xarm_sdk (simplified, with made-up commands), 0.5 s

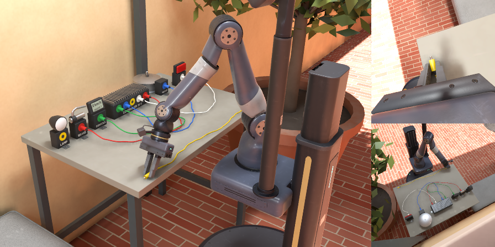R 296 350 15, 0 49 -87, 100 1 0, 15. Base. Camera -562 1315 886, 52 -72 -46, -81 -59 1
arm.set_servo_cartesian([295.9, 349.7, 15.4, 180.0, -29.2, 90.4])
arm.set_gripper_position(118)
base.move(0.0, 0.0, 0.0)

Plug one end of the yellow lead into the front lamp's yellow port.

arm.set_servo_cartesian([300.2, 348.9, 28.1, 180.0, -29.1, 89.4])
arm.set_gripper_position(0)
base.move(-0.1, 0.0, 0.0)
